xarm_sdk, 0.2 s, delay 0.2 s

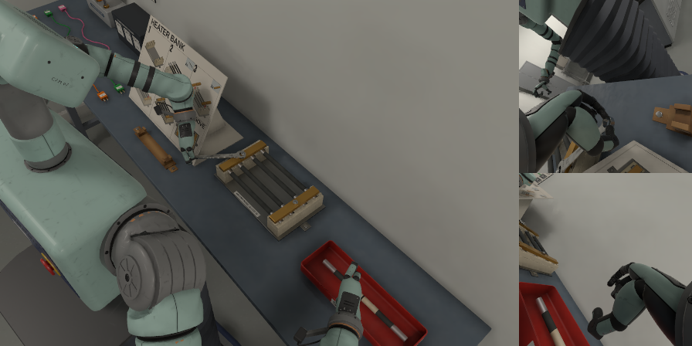R 319 -395 144, 62 25 -74, 69 27 67, 28, tips 13 11 90, 13 67 92, 5 36 63. L 373 190 58, 4 -11 -99, 63 78 -6, 7, tips 14 -25 91, 16 -52 93, 6 -38 53. Base. Camera -108 -540 1011, 46 44 -77, 68 -74 -1
right.set_servo_cartesian([319.1, -394.8, 143.6, 137.9, -0.1, 111.4])
right.set_gripper_position(297)
right.move_thumb(12.9, 11.0, 90.4)
right.move_index(12.9, 67.3, 91.6)
right.move_middle(5.4, 36.3, 62.6)
left.set_servo_cartesian([373.2, 190.3, 57.8, -176.6, 5.8, 141.3])
left.set_gripper_position(74)
left.move_thumb(14.2, -25.2, 91.1)
left.move_index(15.6, -51.6, 92.6)
left.move_middle(5.6, -38.1, 53.1)
base.move(0.0, 0.0, 0.0)

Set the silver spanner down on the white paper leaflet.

right.set_servo_cartesian([319.3, -394.5, 143.7, 137.8, -0.1, 111.4])
right.set_gripper_position(294)
right.move_thumb(13.0, 10.6, 91.1)
right.move_index(12.8, 67.4, 91.6)
right.move_middle(5.4, 36.3, 62.7)
left.set_servo_cartesian([366.8, 194.5, 57.4, -176.5, 5.9, 141.5])
left.set_gripper_position(0)
left.move_thumb(18.2, -43.5, 81.0)
left.move_index(19.5, -32.3, 78.9)
left.move_middle(5.7, -38.0, 53.2)
base.move(0.0, 0.1, 0.0)
